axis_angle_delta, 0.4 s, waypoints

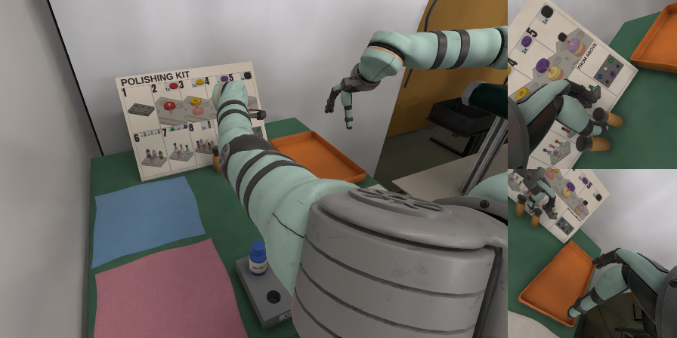R 576 -62 210, 0 0 -100, 100 0 0, 81, tips 13 -10 103, 18 89 104, 3 90 105. L 739 174 90, 0 0 -100, -99 14 0, 40, tips 13 -13 104, 18 -66 105, 3 -65 105. Base. Camera -11 349 532, 78 -25 -58, -30 -95 0

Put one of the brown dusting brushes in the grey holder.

right position: 0.0 0.0 0.0
left position: 0.1 -0.1 -3.5; rotation: 0.69 -0.72 0.00 0.4; gripper: 4.0; thumb: 0.0 0.0 0.0; index: 0.0 0.1 0.0
